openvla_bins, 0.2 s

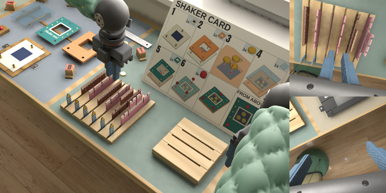R 208 164 711, -5 68 73, 61 60 -52, 110. L -94 -66 1091, -5 68 73, 77 50 -40, 15. Camera 903, 5 -68 -73

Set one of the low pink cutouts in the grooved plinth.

128 128 128 128 128 128 255 131 133 128 127 127 127 36
